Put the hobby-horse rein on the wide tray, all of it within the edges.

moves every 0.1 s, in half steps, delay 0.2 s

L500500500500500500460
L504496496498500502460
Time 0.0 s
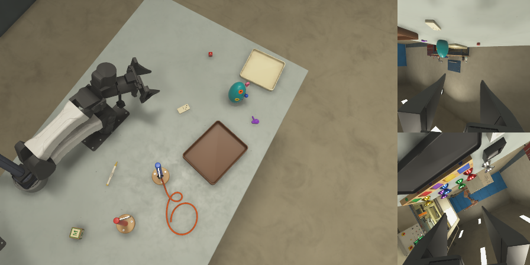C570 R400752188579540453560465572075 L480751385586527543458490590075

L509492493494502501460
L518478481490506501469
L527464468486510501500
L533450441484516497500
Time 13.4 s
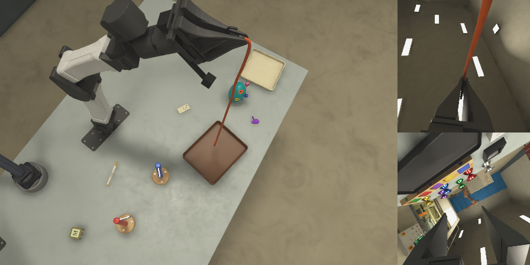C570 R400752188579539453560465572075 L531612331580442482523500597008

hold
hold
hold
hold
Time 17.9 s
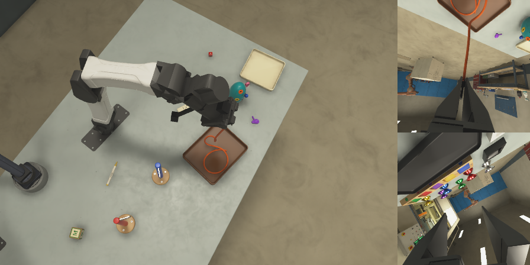C570 R400752188579539453560465572075 L535715329571569483523500597008

L500498498
hold
hold
hold
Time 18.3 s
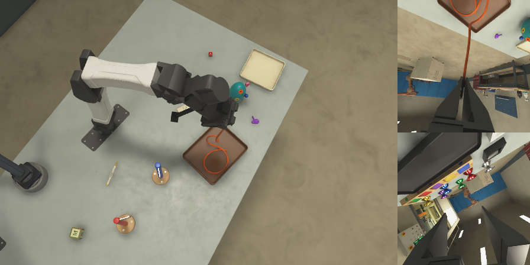C570 R400752188579539453560465572075 L535715329571569483523500597008

hold
hold
hold
hold
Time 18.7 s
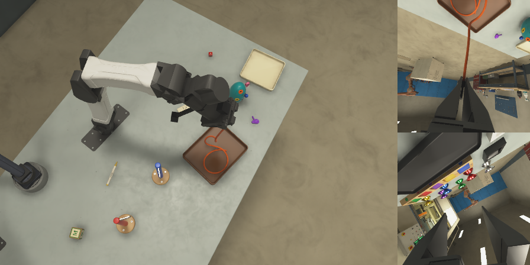C570 R400752188579539453560465572075 L535715329571569483523500597008

hold
hold
hold
hold
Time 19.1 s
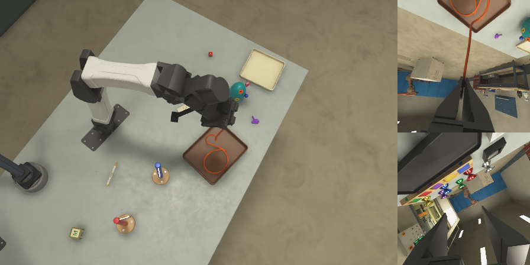C570 R400752188579539453560465572075 L535715329571569483523500597008

hold
hold
hold
hold
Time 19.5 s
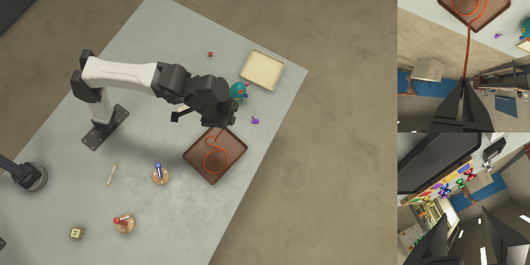C570 R400752188579539453560465572075 L535715329571569483523500597008

hold
L503508494
L507524489500502500500
L512550479500506502500
L516572475502506504500
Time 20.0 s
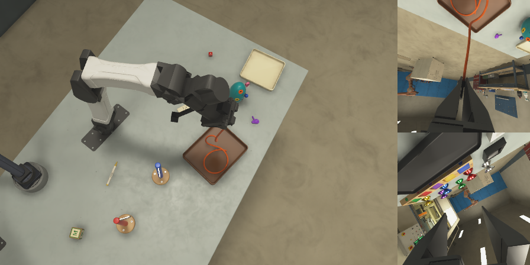C570 R400752188579539453560465572075 L536716329571569483523500597008

L514586473502506502500
L510592475502506502500
L503596484
L501594492
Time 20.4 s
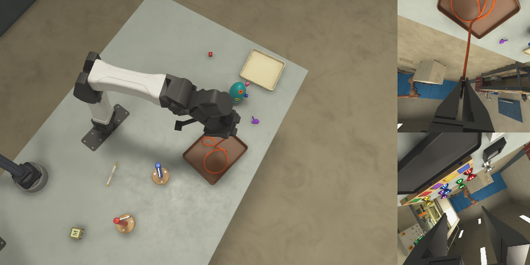C570 R400752188579539453560465572075 L538733324568571481527500596008

L500592496500500500500
L500586496
L502584500502500502500
L501586506503500508500
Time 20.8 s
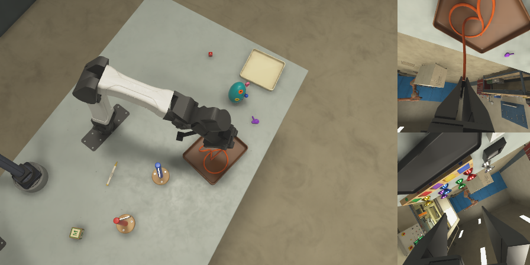C570 R400752188579539453560465572075 L539751322568571480528500596008

L499586506503500512500
L495580506505500514500
L497570510505498512500
L499564514503500512500
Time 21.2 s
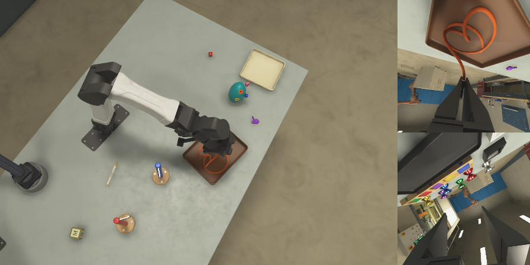C570 R400752188579539453560465572075 L539764323564575481528500596008

L499556516503500512500
L499546514503500510500
L499532510503500506500
L501522506502500504500
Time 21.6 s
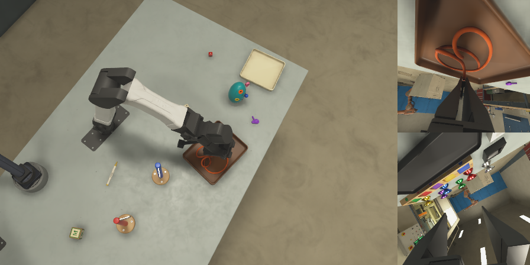C570 R400752188579539453560465572075 L538776326557580483527500596008

L500514504
L502508502
hold
hold
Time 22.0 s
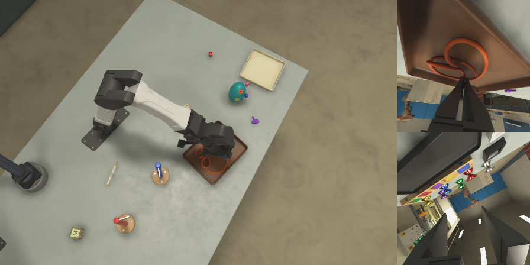C570 R400752188579539453560465572075 L538779327555582484527500596008

L502502500500500500526
hold
hold
hold
L502500500
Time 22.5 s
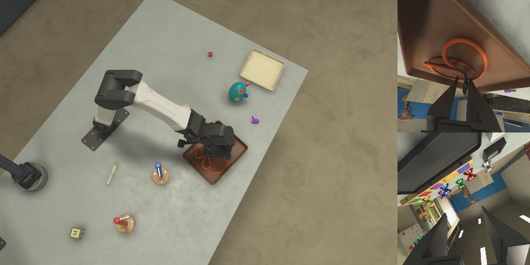C570 R400752188579539453560465572075 L538779327555582485527500596034

L498488500
L490470501
L475440510498500496500
L459418514497500492500
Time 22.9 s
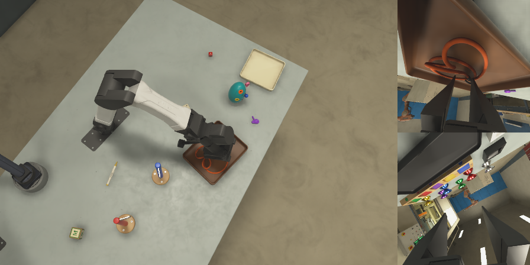C570 R400752188579539453560465572075 L537778326555582485527500596034

L434414518495500488500
L414428525495500486500
L399448527497500486500
L399466525497500488500
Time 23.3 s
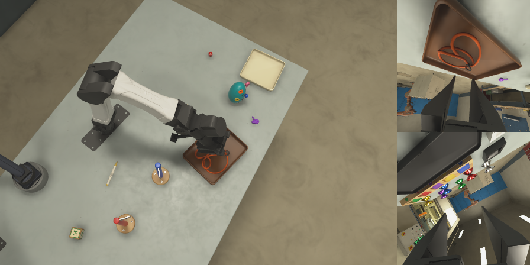C570 R400752188579539453560465572075 L528763329561578483527500596034

L418482523497498492500
L442492515499500494500
L467498509498500498500
hold
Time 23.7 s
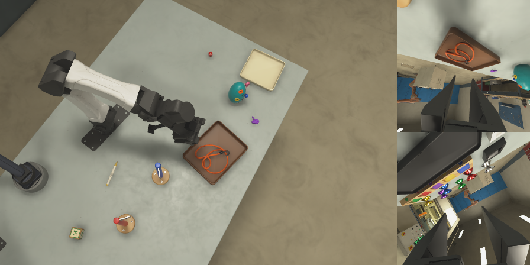C570 R400752188579539453560465572075 L511755334568570481527500596034

hold
hold
hold
hold
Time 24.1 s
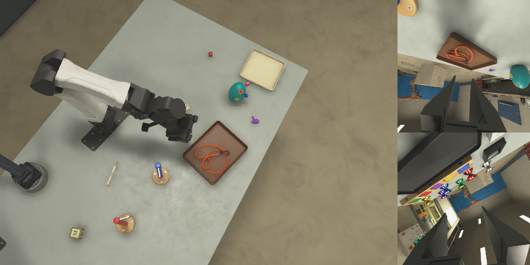C570 R400752188579539453560465572075 L510755334569570481526500596034

hold
hold
hold
hold
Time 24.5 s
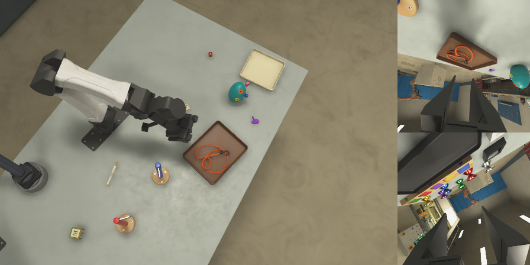C570 R400752188579539453560465572075 L510755334569570481526500596034

hold
hold
hold
hold
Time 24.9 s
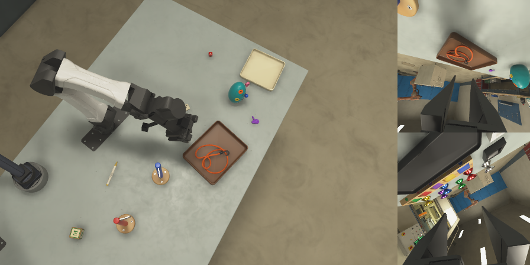C570 R400752188579539453560465572075 L510755334569570481526500596034

done
